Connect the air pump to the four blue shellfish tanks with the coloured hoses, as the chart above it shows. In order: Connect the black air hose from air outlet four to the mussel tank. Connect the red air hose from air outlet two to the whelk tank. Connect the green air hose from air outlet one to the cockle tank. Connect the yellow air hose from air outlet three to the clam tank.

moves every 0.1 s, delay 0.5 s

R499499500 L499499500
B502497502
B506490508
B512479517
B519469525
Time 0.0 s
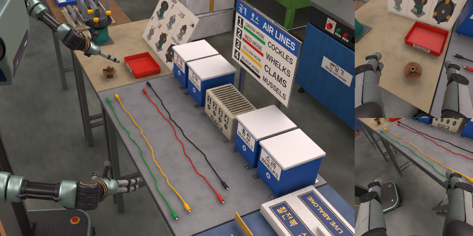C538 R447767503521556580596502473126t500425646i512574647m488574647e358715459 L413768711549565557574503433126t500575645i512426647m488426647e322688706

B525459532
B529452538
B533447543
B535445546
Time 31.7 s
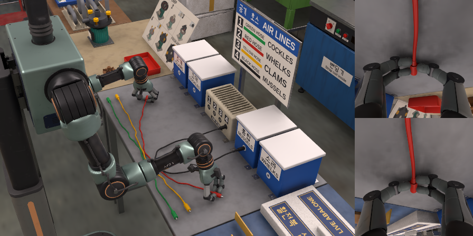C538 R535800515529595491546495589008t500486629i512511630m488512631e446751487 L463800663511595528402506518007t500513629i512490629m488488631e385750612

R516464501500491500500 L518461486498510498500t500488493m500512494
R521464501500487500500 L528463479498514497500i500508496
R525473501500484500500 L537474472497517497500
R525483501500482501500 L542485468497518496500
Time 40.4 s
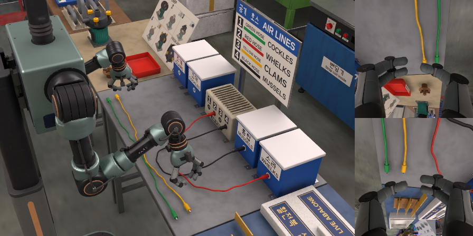C538 R507776508523595481576494565023t500480629i512519630m488519631e427753491 L437776651504596527402509482022t500520629i512481630m488481630e362747618

hold
hold
hold
R500500499
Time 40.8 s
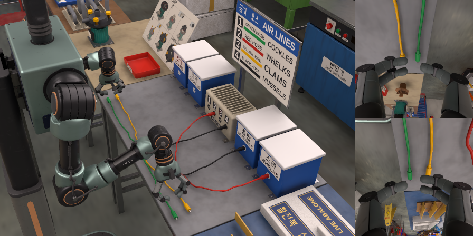C538 R495786497518596476589495546023t500480629i512519630m488519631e415752480 L422787656494596529408506462022t500520629i512481630m488481630e348739625

hold
L500499498
L501499497
hold
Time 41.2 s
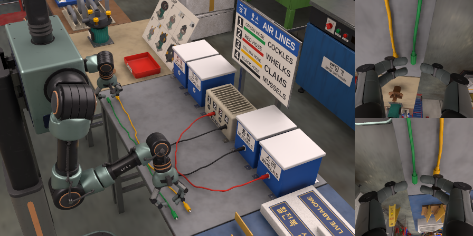C538 R494791496517595476590495542023t500480629i512519630m488519631e413752477 L419791657493596528409505459022t500520629i512481630m488481630e346738625

hold
hold
R503510495 L499510502501499500500
R506521492 L499521505
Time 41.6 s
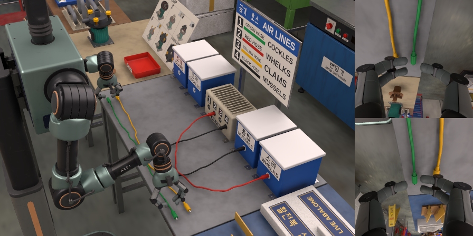C538 R494791496517595476590495543023t500480629i512519630m488519631e414752477 L420791657493596528409505459022t500520629i512481630m488481630e346738625

R506524491 L498523505501499501500
R503519493 L498516504
R501510496 L499509502
hold
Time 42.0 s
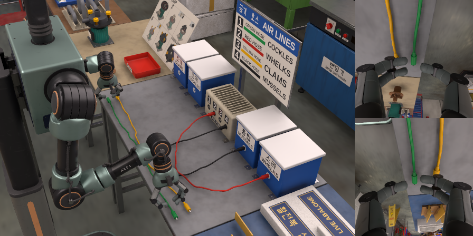C538 R494791496517596476590495543023t500480629i512519630m488519631e414752477 L420791656493596528409505459022t500520629i512481630m488481630e346739624

R499500500i500500501
hold
Rt500506500i500497501m500496500 Lt500495500i500504500m500504500
Ri500496501m500495500 Lm500505500
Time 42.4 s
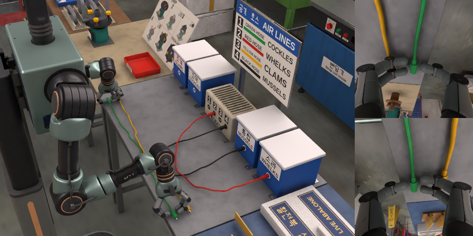C538 R496800492517595476590495543023t500480629i512519630m488519631e416751472 L419800659491595529410505458022t500520629i512481630m488481630e348741620

Rt500505500m500495500
Rt500503500i500496501m500495500 Lt500497500i500504500m500504500
Rt500502500i500496501m500495500 Lt500497501i500504501m500504501
Rt500502500i500496501m500495500 Li500504501m500504501
